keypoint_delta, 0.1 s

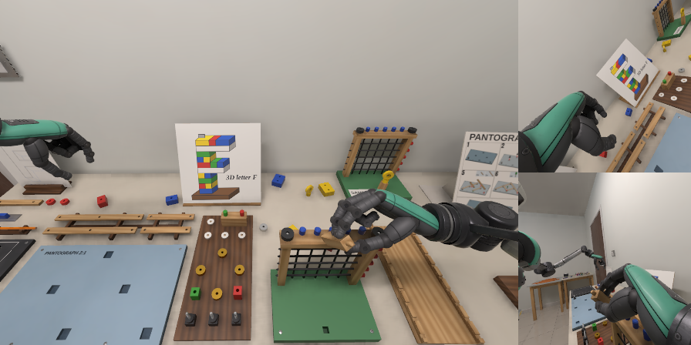R 136 298 197, -84 43 -33, -54 -59 60, 13, tips 16 32 124, 24 59 125, 7 60 125, -10 43 56, -22 42 51. L -398 294 376, 6 99 13, -43 14 -89, 23, tips 16 -20 124, 15 -73 126, 6 -43 74, -10 -40 66, -21 -39 60. Base. Head 0 35. Camera 1355, 0 64 77, 100 0 0

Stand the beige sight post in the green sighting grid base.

R511510481482478512499496502t501515495i498493497m500493497r500500499l501500500 L500500500502499504498500496t500500500i500500500m500500500r500500500l500500500 B500500500
